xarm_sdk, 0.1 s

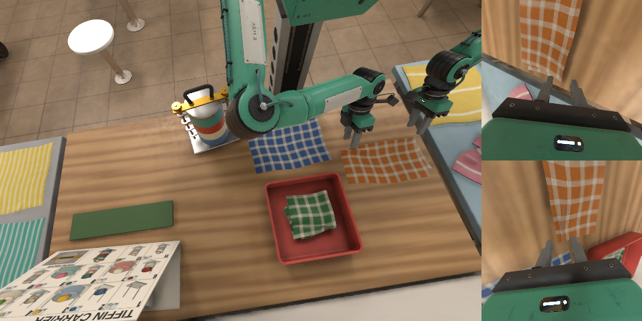R 436 55 56, 42 1 -91, 91 4 42, 36. L 428 287 57, 42 1 -91, -91 -3 -42, 36. Base. Camera 717 -327 763, -36 -1 -93, 15 99 -6
right.set_servo_cartesian([435.7, 54.6, 56.3, 155.2, 0.1, 92.3])
right.set_gripper_position(281)
left.set_servo_cartesian([427.9, 286.9, 56.8, -155.1, -0.3, -88.0])
left.set_gripper_position(277)
base.move(0.0, 0.0, 0.0)

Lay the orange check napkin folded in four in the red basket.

right.set_servo_cartesian([430.3, 54.6, 68.4, 155.2, 0.2, 92.3])
left.set_servo_cartesian([422.6, 286.8, 68.8, -155.2, -0.3, -88.0])
